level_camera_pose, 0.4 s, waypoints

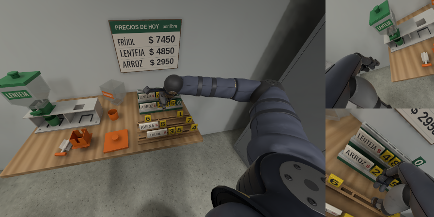R 3 421 505, -1 100 2, -20 -2 98, 16, tips 15 31 125, 24 63 125, 7 63 125, -10 40 66, -21 39 59. L -533 200 119, 0 100 0, 51 0 -86, 96, tips 15 12 123, 21 -106 124, 4 -106 125, -13 -107 122, -28 -104 102. Base. Head -31 41. Camera 1346, 0 65 76, 100 0 0
R501605376499600502480498598016t500500500i500500500m500500500r500500500l500500500 L367550280500600500551500414096t500500500i500500500m500500500r500500500l500500500 B500500500 E500500

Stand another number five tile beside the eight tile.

R500617363500600500480500598016m500499500
